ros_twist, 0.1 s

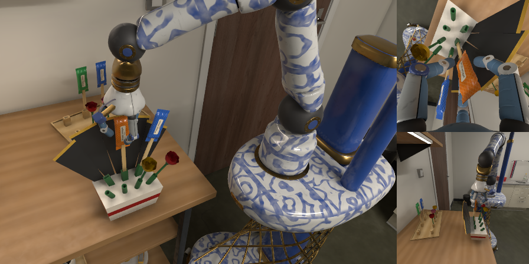R 476 -163 238, 3 -11 -99, 11 -99 11, 39, tips 0 -25 146, 26 15 146, -25 14 146. Base. Camera 663 442 762, -44 -65 -62, -87 47 12

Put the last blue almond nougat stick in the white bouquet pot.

twist: {linear: {x: 0.001, y: -0.007, z: 0.048}, angular: {x: 0.00, y: 0.00, z: 0.00}}
gripper: {position: 0.042}
thumb: {thumb_x: 0.000, thumb_y: -0.014, thumb_z: 0.005}
index: {index_x: 0.000, index_y: 0.000, index_z: 0.000}
middle: {middle_x: 0.000, middle_y: 0.000, middle_z: 0.000}
cmd_vel: {linear: {x: 0.000, y: 0.000}, angular: {z: 0.00}}
